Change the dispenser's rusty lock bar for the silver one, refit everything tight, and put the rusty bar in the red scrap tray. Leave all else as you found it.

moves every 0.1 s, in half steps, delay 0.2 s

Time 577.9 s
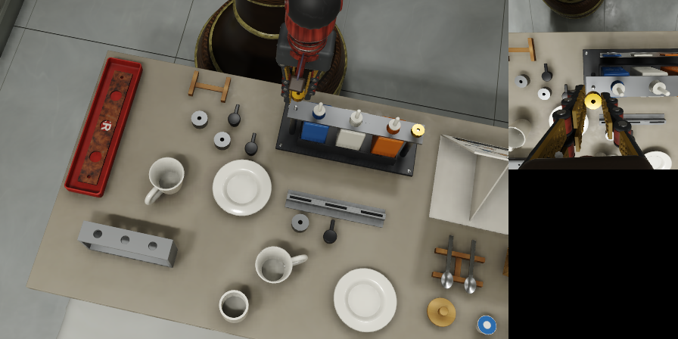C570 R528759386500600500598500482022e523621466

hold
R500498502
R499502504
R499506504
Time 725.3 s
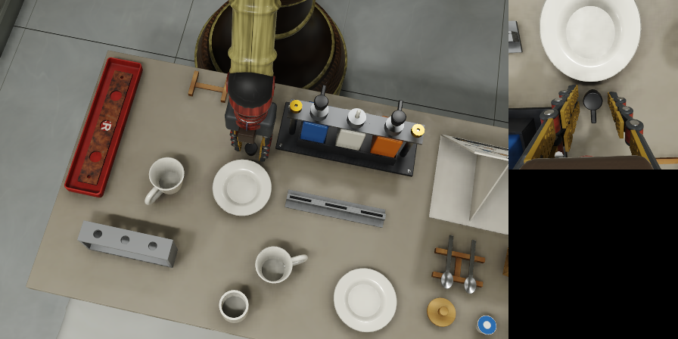C570 R506802375500600500402500520042e511649441

hold
hold
hold
hold
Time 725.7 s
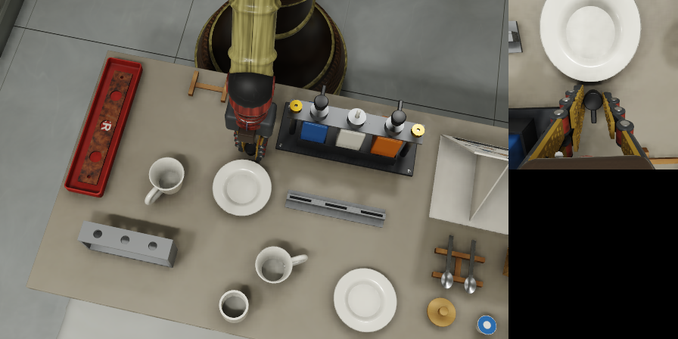C570 R506802375500600500402500520026e511649441

hold
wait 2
R500488502
R500476502
R500456502
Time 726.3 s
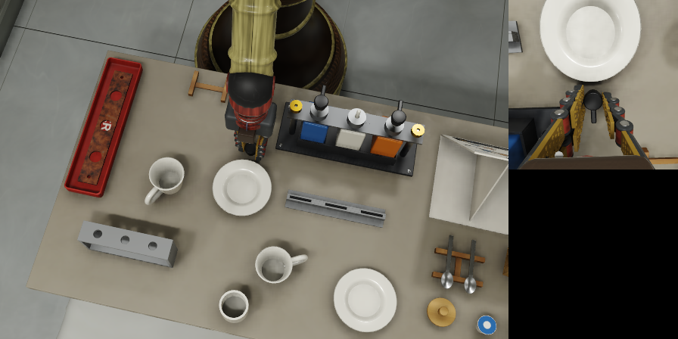C570 R506801375500600500402500520025e511649441

R499438504
R500414502
R501396504
R504382503
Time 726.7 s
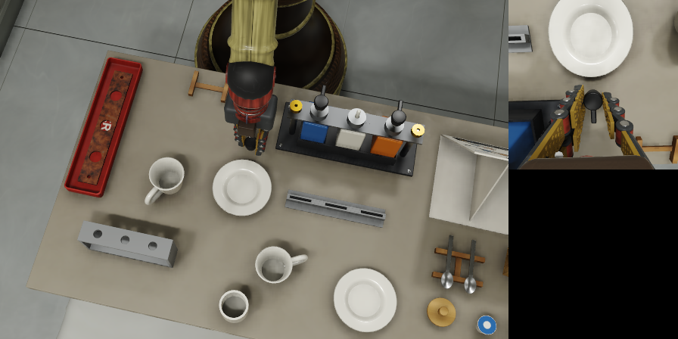C570 R506790375500600500402500520025e512641446

R507374504
R524380503
R546396505
R574422509502502500500
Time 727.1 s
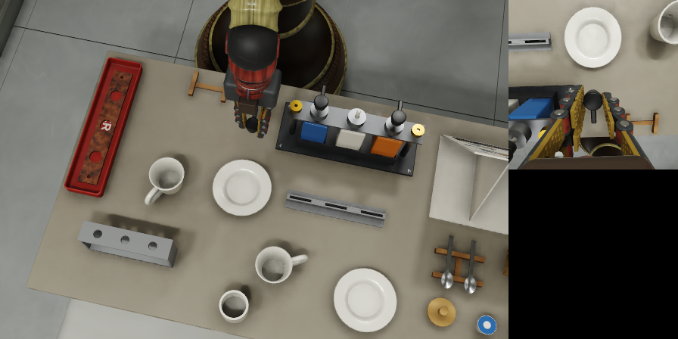C570 R508765376500600499402500520025e514628457

R596444511
R614468511
R622484510
R622494512
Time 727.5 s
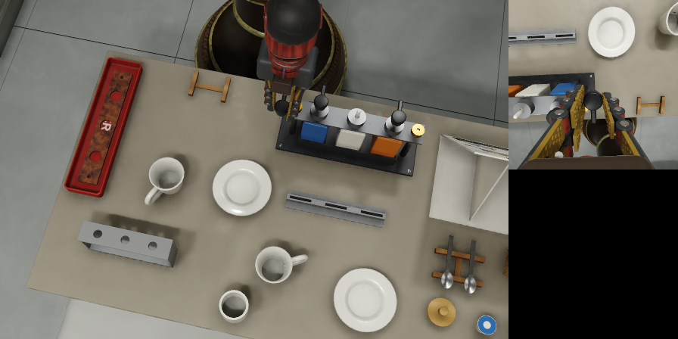C570 R523754377499600500402499521025e519623462

R614496511
R596496511
R576498509
R552502506
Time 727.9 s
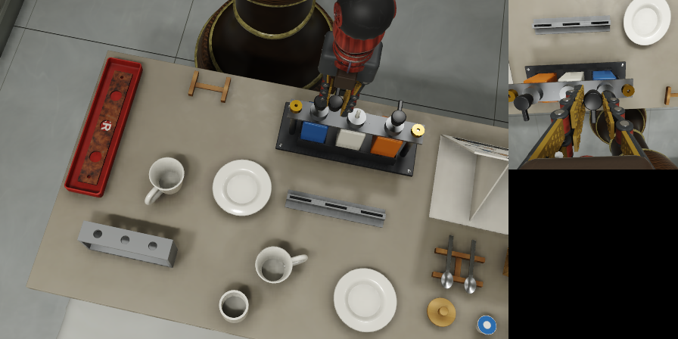C570 R550753379499600500402499521025e532622463

R532506504
R516510503
R505512503
R499508504
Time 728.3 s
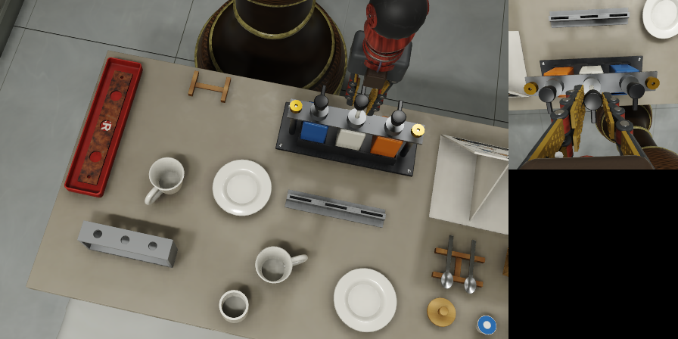C570 R558754379500600500402499521025e535623463

hold
R499496504
hold
hold
R500502502
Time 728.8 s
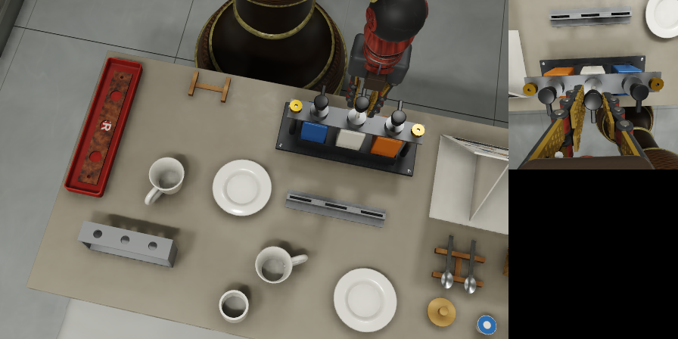C570 R558756380500600500402500521025e536624462

R500506502
R500508502
R500508502
R499508504
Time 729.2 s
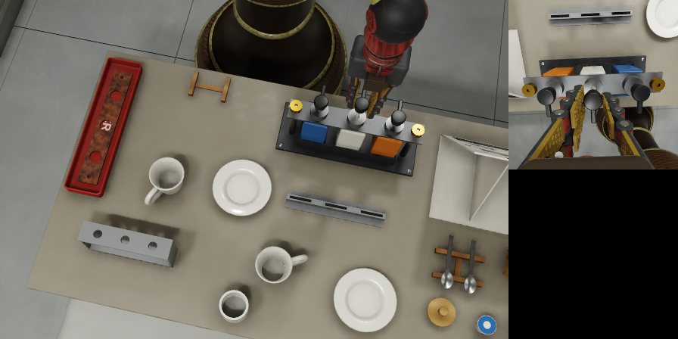C570 R558757380500600500402500521025e536625462

R499508504
R499506504
R499508504
R499508504
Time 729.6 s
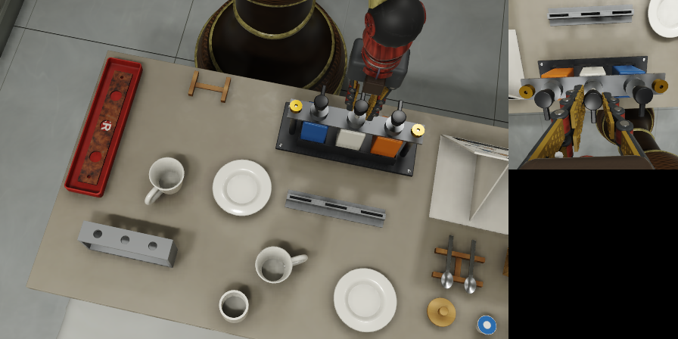C570 R558760380500600500402500521025e536626460

R499508504
R499510504
R499514504
R499516506
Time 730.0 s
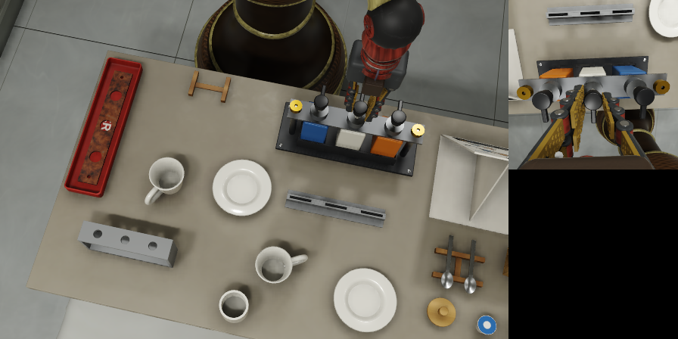C570 R558761380500600500402500521025e537627460

R499518506
R499520506
hold
hold
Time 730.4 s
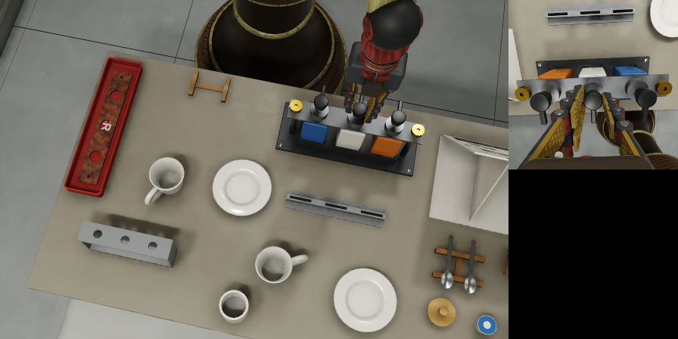C570 R558763380500600500402500521025e537627459

R499506504
R499500504
R499496504
R499492504
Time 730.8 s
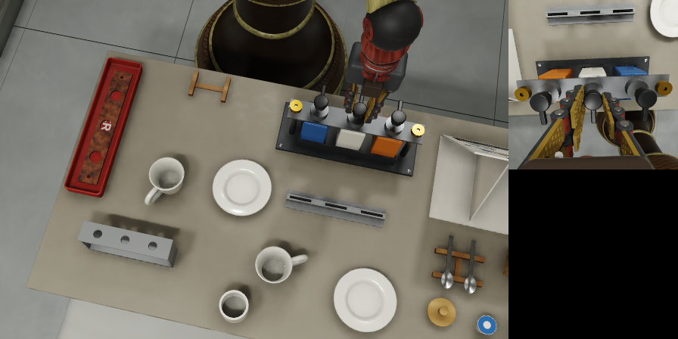C570 R558763380500600500402500521025e537627459

hold
hold
hold
R500494502498500500517
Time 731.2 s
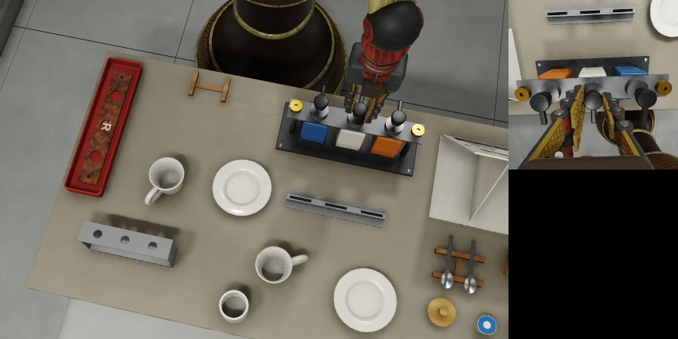C570 R558762380500600500402500521025e537627459

R500496502
R500496502500500500500
hold
R499498504
R499498504
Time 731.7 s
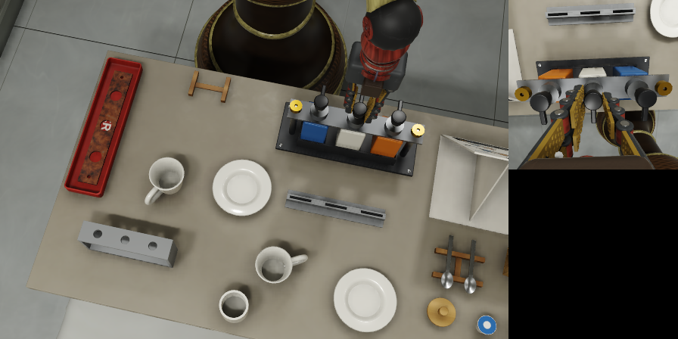C570 R558762380500600500402500521027e537627460

hold
hold
R499488504
R499478504500500500504
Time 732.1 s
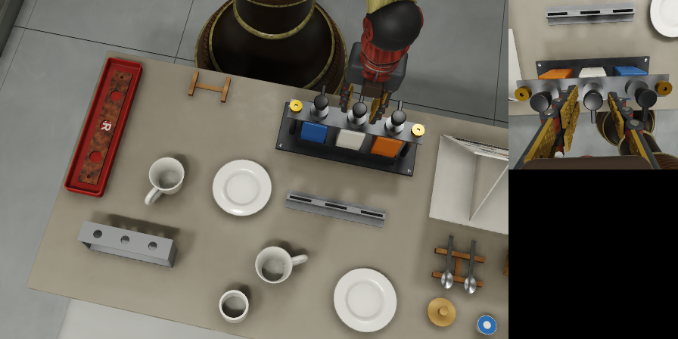C570 R558763380500600500402500521042e537627459

R501460506
R503450515500500500517
R505448527
R506456540500500500527
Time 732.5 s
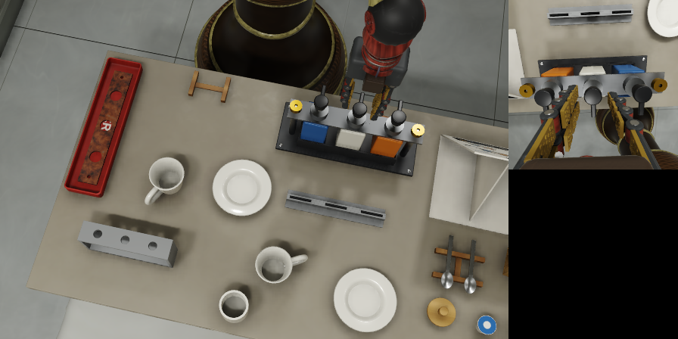C570 R558757380500600500402500521044e536625461

R509462545
R511464545500500500525
R509464545
R507464546502500500521
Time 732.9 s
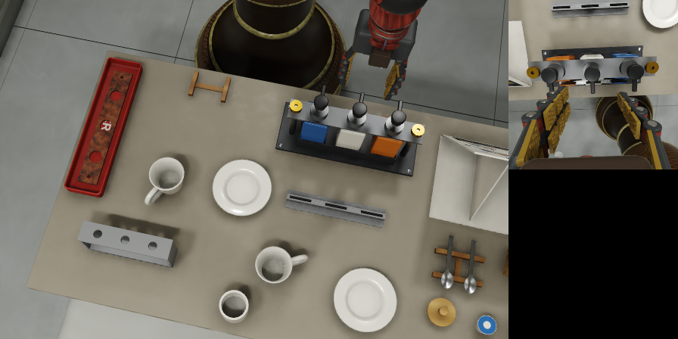C570 R560749388500600499402500521075e535619469

R507462546
R509462545500500500524
R511464545
R509464545502500500522
